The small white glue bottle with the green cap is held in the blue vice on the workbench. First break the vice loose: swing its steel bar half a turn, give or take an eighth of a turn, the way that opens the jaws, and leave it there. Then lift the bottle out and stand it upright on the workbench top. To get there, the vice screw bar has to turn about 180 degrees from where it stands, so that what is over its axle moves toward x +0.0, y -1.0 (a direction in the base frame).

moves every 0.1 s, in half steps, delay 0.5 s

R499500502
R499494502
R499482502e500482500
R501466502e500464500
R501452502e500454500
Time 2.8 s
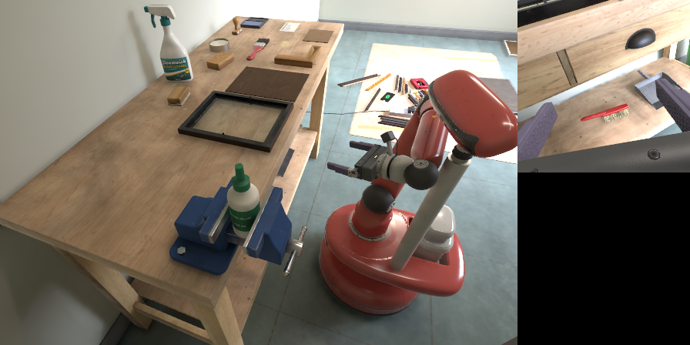C545 R556651416431527567568496573110e637638454

R501446502e500456500
R499448502e500456500
R499454502e500456500
R499456502e500456500
R499458502e500456500
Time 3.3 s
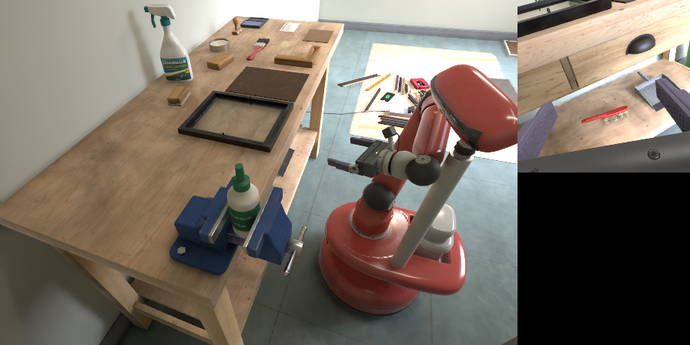C545 R556645416431527567568496573110e637632454

R499464502e500456500
R501476502e500464500
R501490502
hold
hold
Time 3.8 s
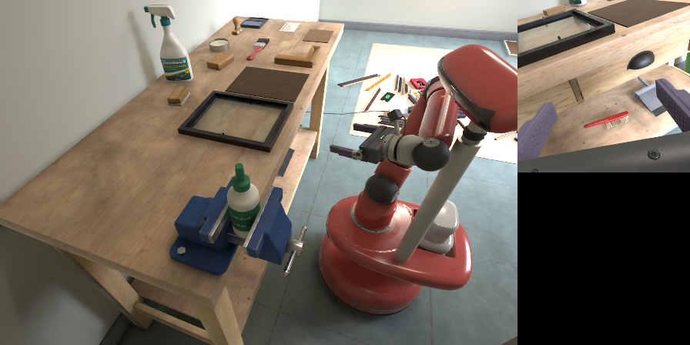C545 R555633416431527567568496573110e637621454

hold
hold
R494498487495496497460
R487496466492490492460
R475492438488484487460
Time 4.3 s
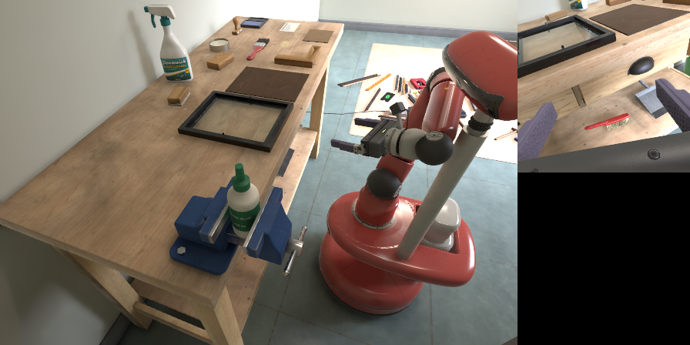C545 R556630416431527567568496573110e637617454

R468490420485478481460
R464488404482472480460
R464488398484470479460
R463486394487468481460
R462486392488466480469
R462484392489464482500
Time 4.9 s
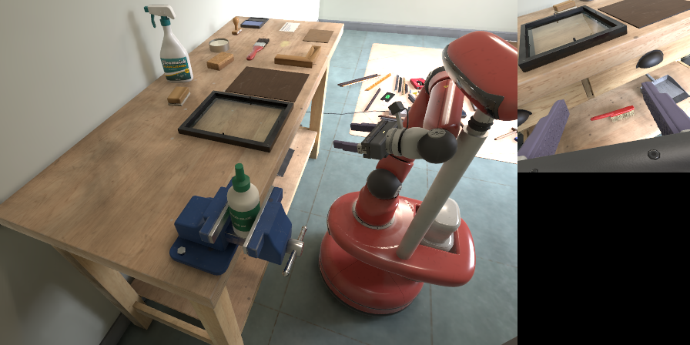C545 R552629407428535559562496578067e631614450

R462482392492464486500
R462482392494462491500
R463482394497460495500
R465482402498460499500
R468482413497464503500
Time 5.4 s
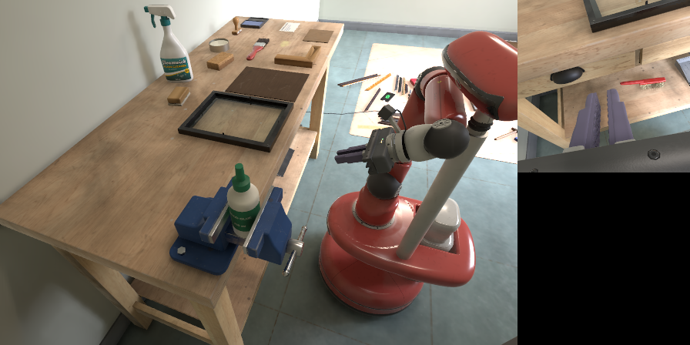C545 R543626380423555533538497592000e618610439

R476486436497470505500
R486490456499478504500
R492494479
R498496494499496502500
hold
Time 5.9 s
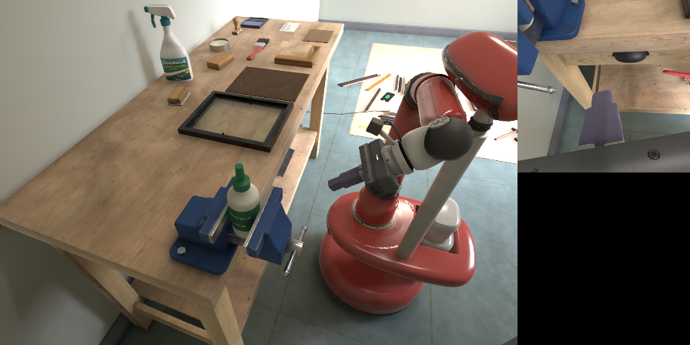C545 R534621353421561505505499600000e608608428

R501498504
hold
hold
hold
R499498504
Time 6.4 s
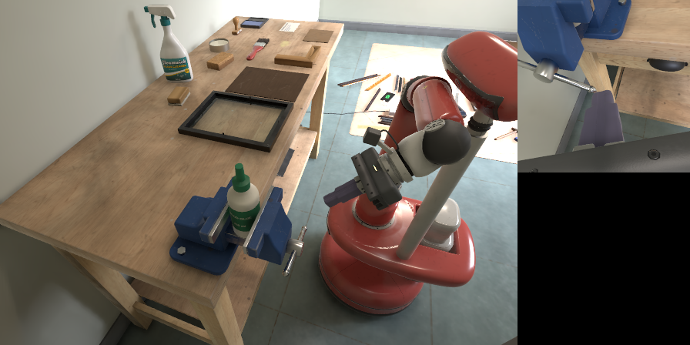C545 R531620344419559494492500600000e607609427

hold
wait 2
R486502493
R469506484
R450514476
R443520474
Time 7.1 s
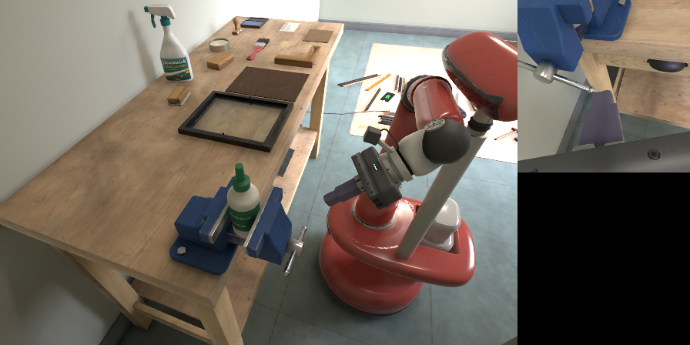C545 R531619345419559494493500600000e607609427

R443526482
R449530489
R464532497
R479534498
R488538495
R493542489
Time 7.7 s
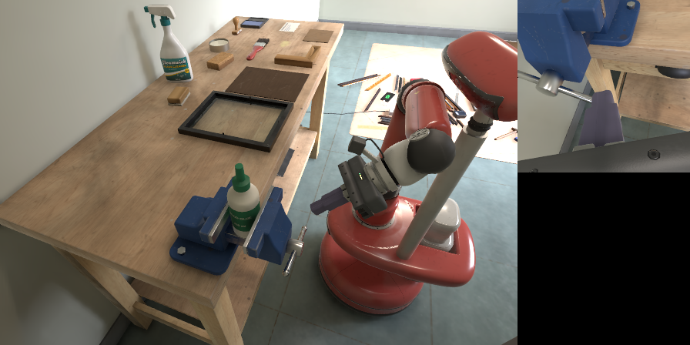C545 R521623340419559494493500600000e600609421

R495544481
R494550471
R493548458
R493542450
R493530442
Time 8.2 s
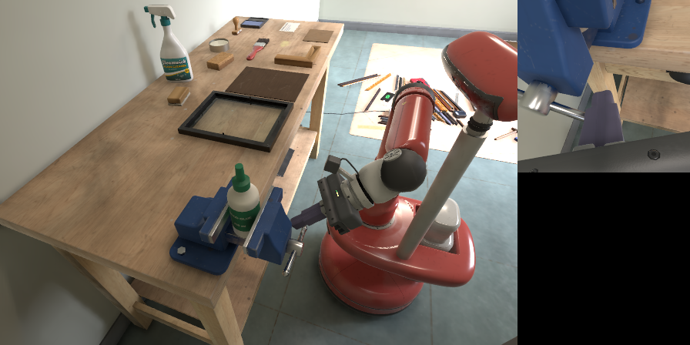C545 R513632338419559494493500600000e598610419

R492520440e468518444
R493508436e470520442
R494498433
R493484436
R492470446
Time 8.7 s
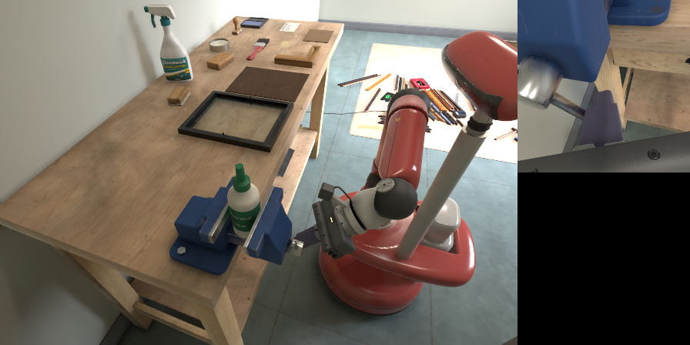C545 R510642329419558494493500600000e591612411

R493460452
R494450462
R497442474
R497438482
R500440494
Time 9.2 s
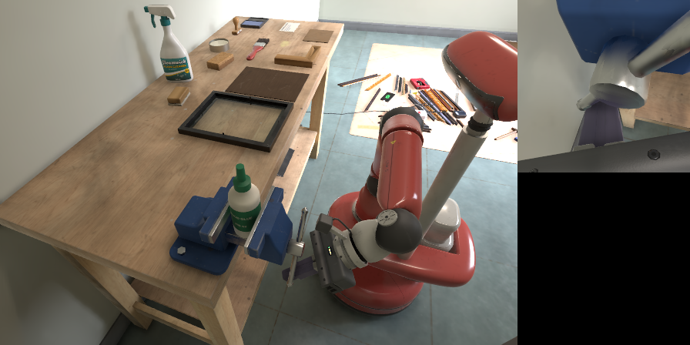C545 R508642313420559494493500600000e584618397

R503450503
R510464506
R518478505
R532480504
R540480504
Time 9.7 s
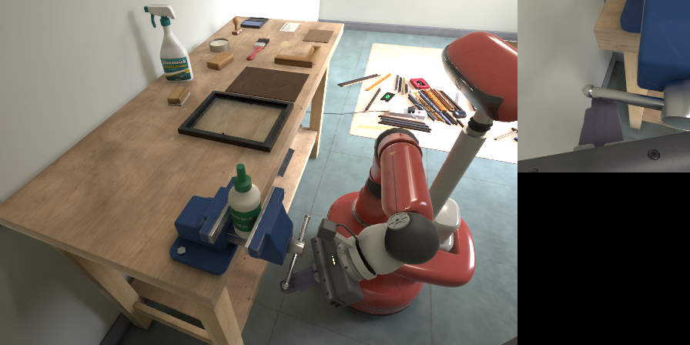C545 R507630305420559494492500600000e580624387

R538482502
R528486503
R515492502
R505496503
hold
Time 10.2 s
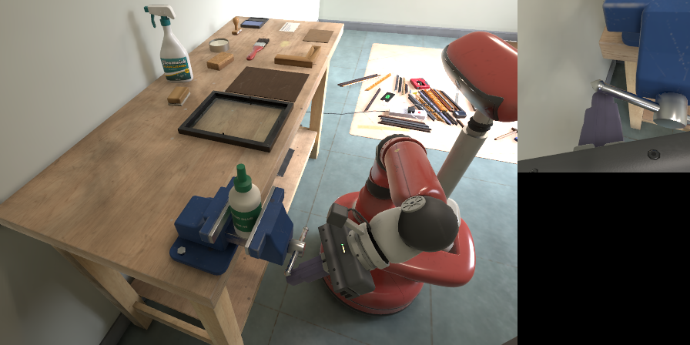C545 R511622306419559494493500600000e583623386

hold
R499486511498496501540
R498470521499492502540
R495446536498484507540
R494434545498478509540
R488424557496476509540
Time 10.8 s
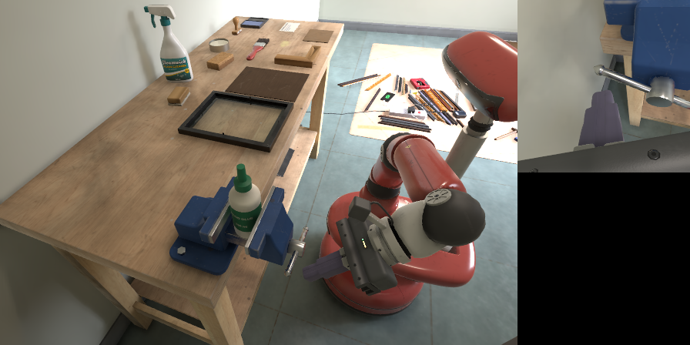C545 R516620306419559494492500600000e584623386

R481430559496474509540
R469442562496472509540
R460452567496474509538
R452464569496476509500
R447474566498476509500
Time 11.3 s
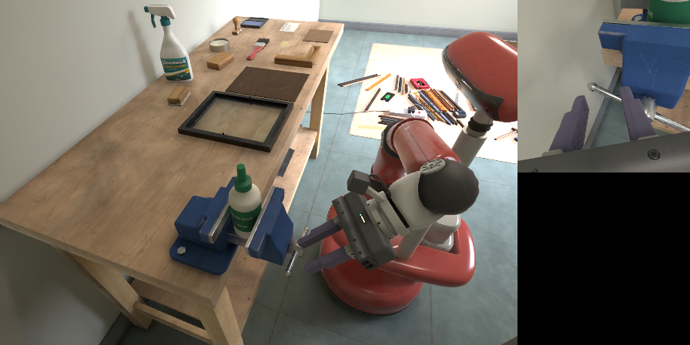C545 R515609313418555483480501598050e587616399

R441488549498480507500
R436500530498484507500
R438516502
R446524486
R456524477
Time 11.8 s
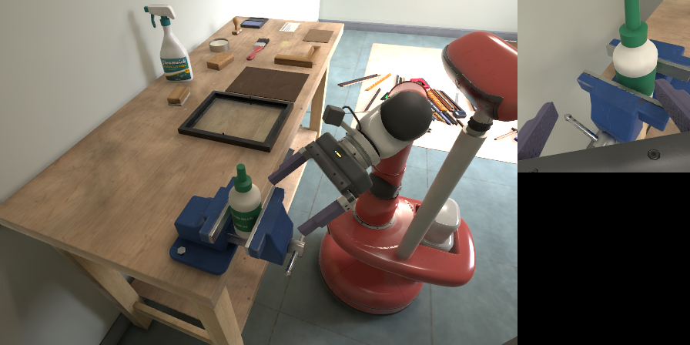C545 R505596329420547463459501591110e593610418

R464518481
R474514486
R480512489
R490504494
hold
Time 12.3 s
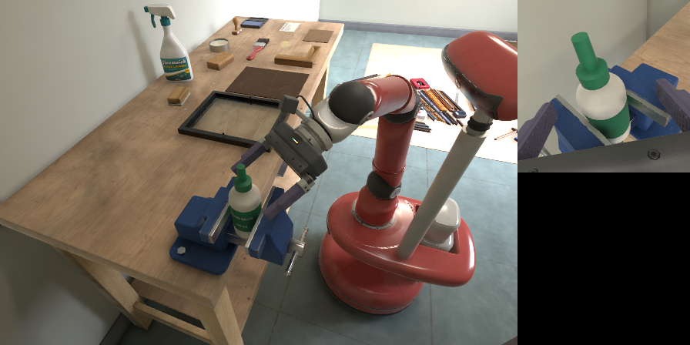C545 R490599332422544455450500587110e587611417

R502498501
hold
hold
hold
hold
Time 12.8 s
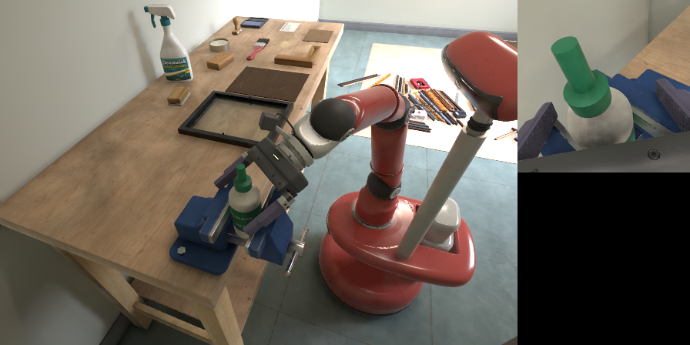C545 R484602329422544455450500587110e583613414

R504496501
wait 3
R503498503500498500460
R503498503500498500460
R501498502500500500460
R500500500500500500460
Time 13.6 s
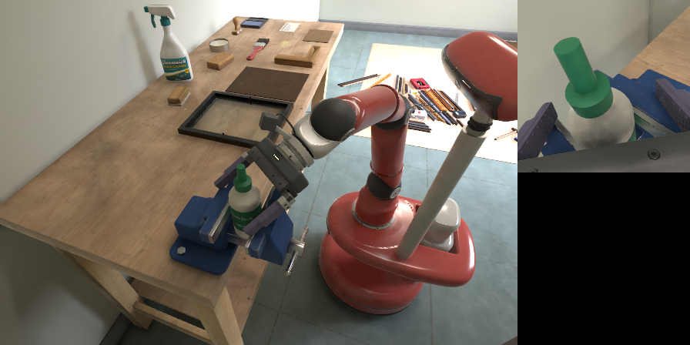C545 R485602329422544456450500587110e583613414

R502500501500500500471
hold
hold
hold
R501494502
R501480502
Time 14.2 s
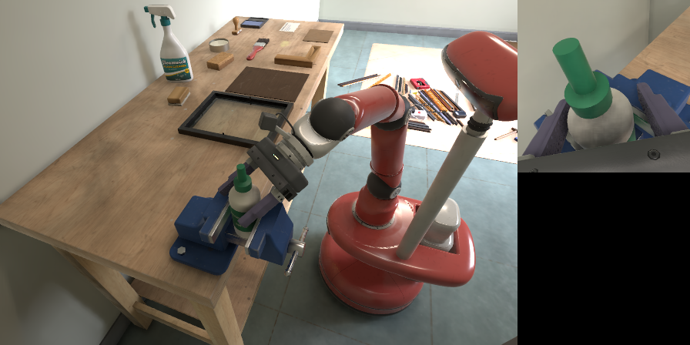C545 R484602328422544455450500586058e583613414

R503464503
R507446511
R512438522498502501500
R517436541498504501500
R523442556500506500500
R526450572501508502500
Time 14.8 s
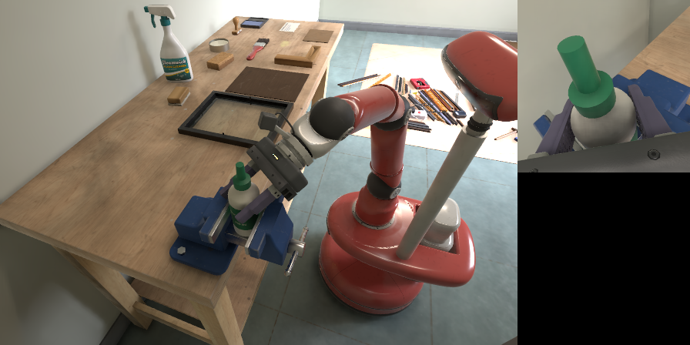C545 R484600329422544455450500587054e581613413

R526462580501510502500
R523484591500512500500
R518506597500514500500
R502528599500516500500
R487540597500518500500
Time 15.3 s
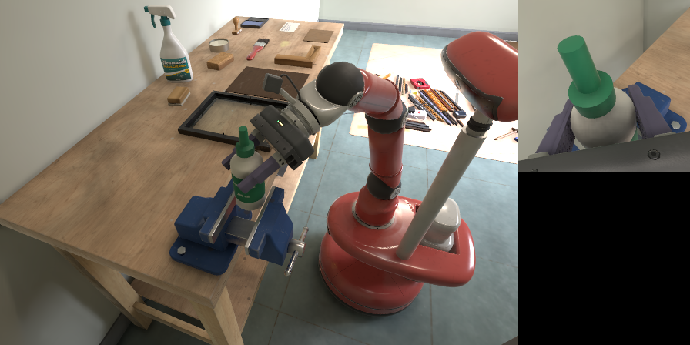C545 R488586338421544457452500588054e582613414

R463552587499520498500
R450556576500520500500
R440560570502518499500
R444558567502518499500
R456560553500514500500
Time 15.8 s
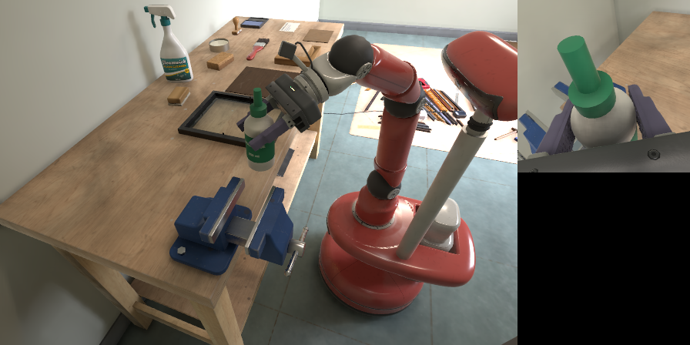C545 R491587361416544467463500593054e599609426

R473562536500510500500
R489554520
R498542509
R503522503
hold
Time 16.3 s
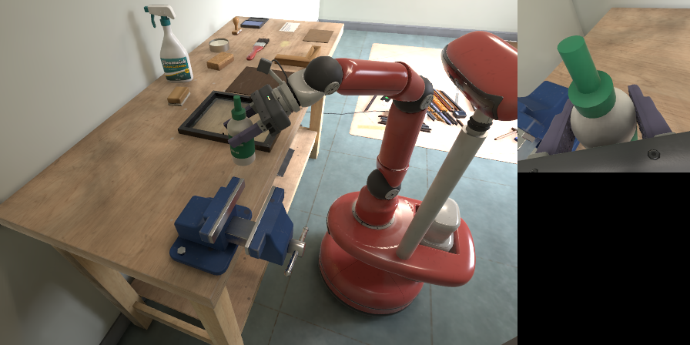C545 R477602379412544481479500598054e601608428

hold
hold
hold
R502506499
R502516501
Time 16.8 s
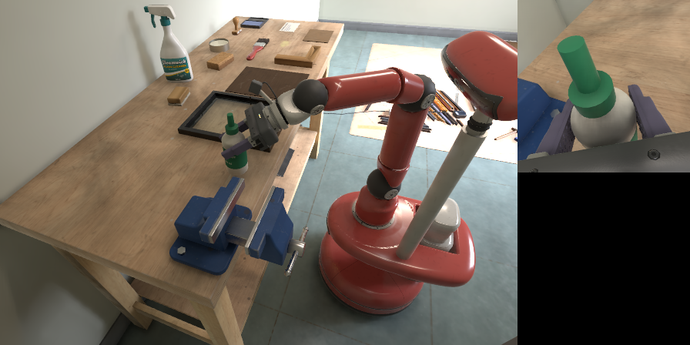C545 R474613383412544484482500598054e603608429

R502520501
R502518501
R502510501
hold
hold
hold
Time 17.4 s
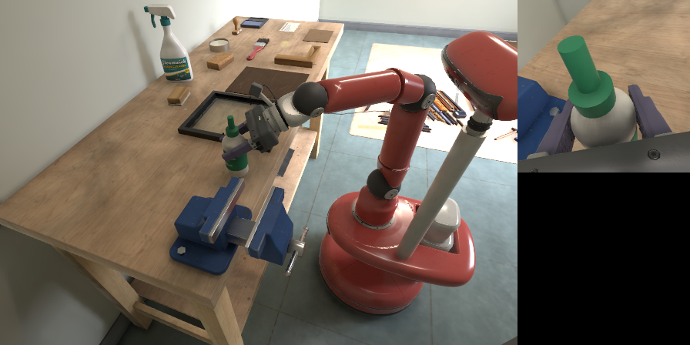C545 R474616383412544484482500598054e603608429

R502498501500500500540
R502498501500500500540
R502498501500500500540
R502498501500500500538
hold
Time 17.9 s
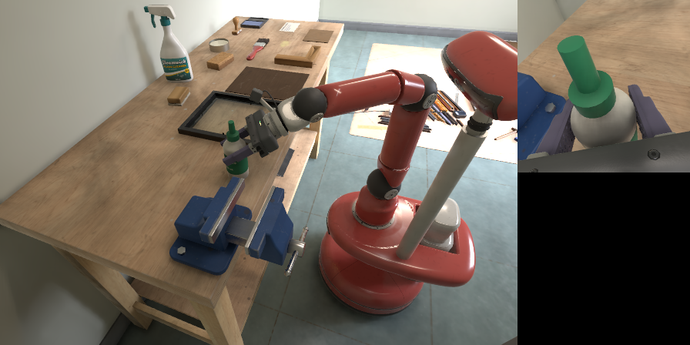C545 R474618383412544484482500598054e604608429

hold
R504498501
R513494503
R526486505
R546476510
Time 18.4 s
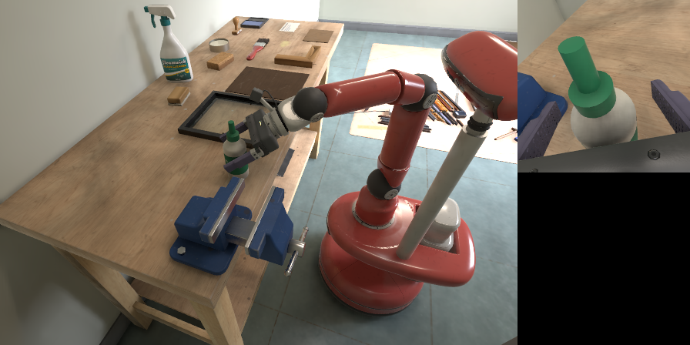C545 R474618383412544484482500598110e604608429

R561468512
R572464514
R575462515e553504521
R573462516e550506524
R568466513
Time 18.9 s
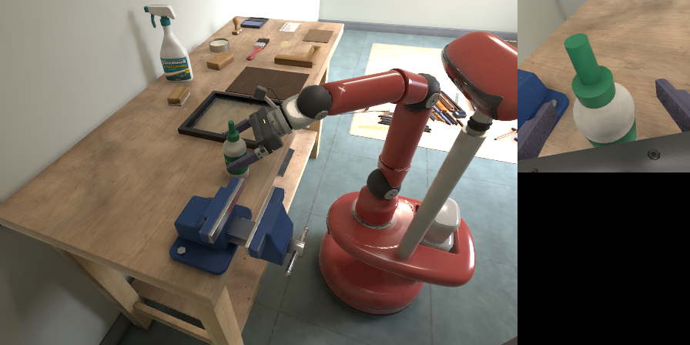C545 R479615384412544484482500598110e608608430

R553474511
R537482507
R518490505
hold
hold
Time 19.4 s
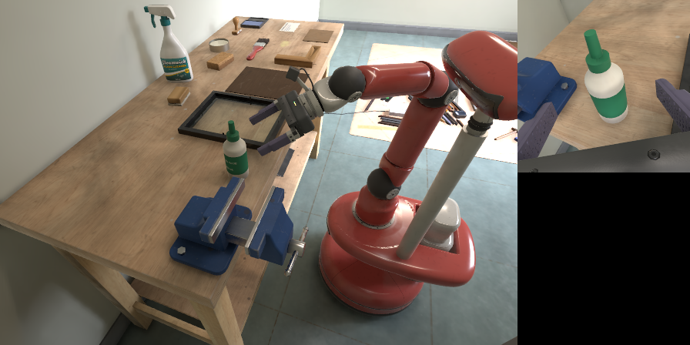C545 R497606387412544484482500598110e622610435

hold
hold
hold
R499500502
hold
hold
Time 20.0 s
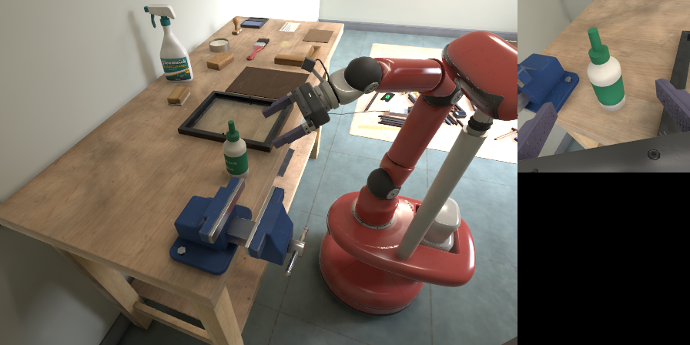C545 R502604388412544484482500598110e625610436

hold
hold
hold
hold
hold
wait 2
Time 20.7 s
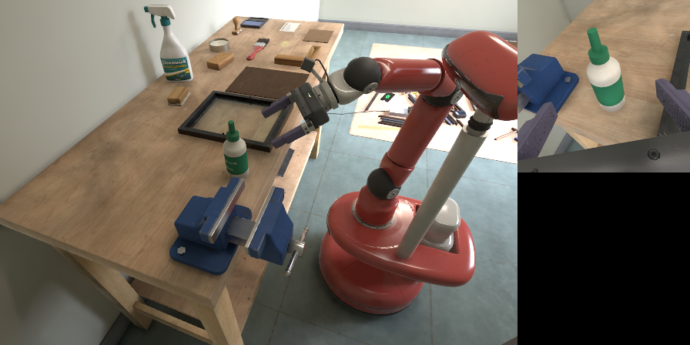C545 R502604388412544484482500598110e625610436

hold
hold
hold
hold
hold
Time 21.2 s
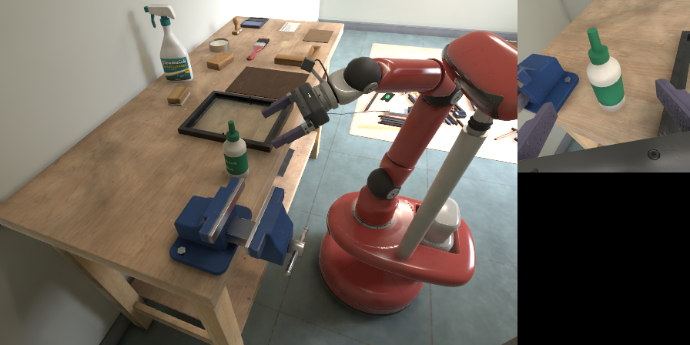C545 R502604388412544484482500598110e625610436

done
